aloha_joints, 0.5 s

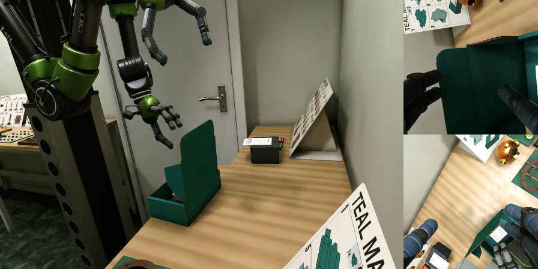R joints -8 18 129 21 -95 150, 571 -120 1267, 34 0 -94, -67 -71 -24, 80, tips 0 -49 146, 12 48 147, -12 48 146. L joints -46 -9 118 -9 -98 26, 435 -42 1045, 78 -23 -59, -55 21 -81, 67, tips 0 42 145, 12 -42 147, -12 -42 147. Torso joints 792. Base. Camera 857 -548 1247, -51 80 -31, 86 50 -13
[-0.807, -0.156, 2.060, -0.153, -1.702, 0.456, 0.53, 0.000, 0.042, 0.145, 0.012, -0.042, 0.147, -0.012, -0.042, 0.147, -0.139, 0.322, 2.259, 0.362, -1.652, 2.614, 0.64, 0.000, -0.049, 0.146, 0.012, 0.048, 0.147, -0.012, 0.048, 0.146, 0.792, 0.000, 0.000, 0.000]

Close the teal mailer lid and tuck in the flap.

[-0.804, -0.157, 2.068, -0.136, -1.677, 0.503, 0.54, 0.000, 0.042, 0.145, 0.012, -0.043, 0.147, -0.012, -0.043, 0.147, -0.123, 0.295, 2.264, 0.391, -1.634, 2.598, 0.64, 0.000, -0.049, 0.146, 0.012, 0.049, 0.147, -0.012, 0.048, 0.146, 0.792, 0.000, 0.000, 0.000]
